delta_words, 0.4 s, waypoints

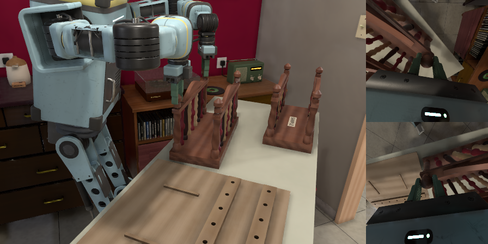R -14 355 949, 0 100 0, 39 0 92, 28. L 101 358 1287, 0 100 0, -17 0 99, 28. Base. Camera 585, 1 42 91, 100 -2 0

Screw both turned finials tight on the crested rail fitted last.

R down 4 cw 53 close 28 L right 1 down 1 away 1 cw 52 close 28 B500500500
